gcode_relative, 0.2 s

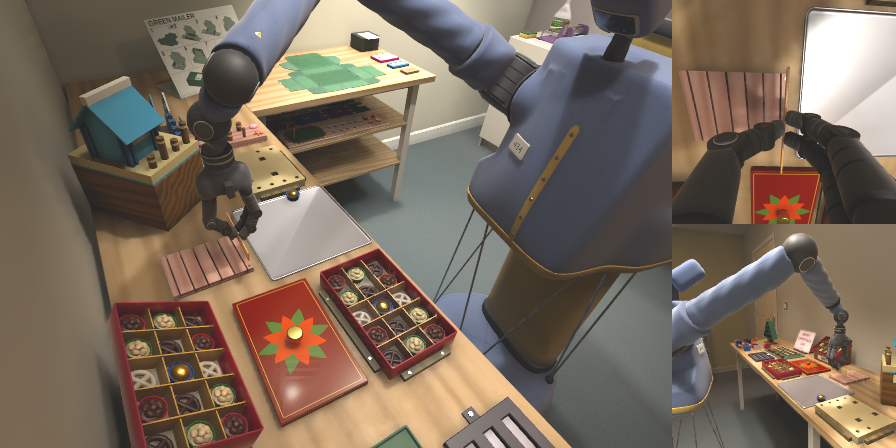R 837 -86 86, -6 0 -100, -98 -19 6, 0, tips 0 -9 176, 15 10 178, -15 10 177. Base. Camera 855 598 674, -26 -71 -65, -95 31 5

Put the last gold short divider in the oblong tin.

G91 G1 X-29.6 Y21.0 Z4.9 A-0.2 B0.2 C-10.7 S0.0
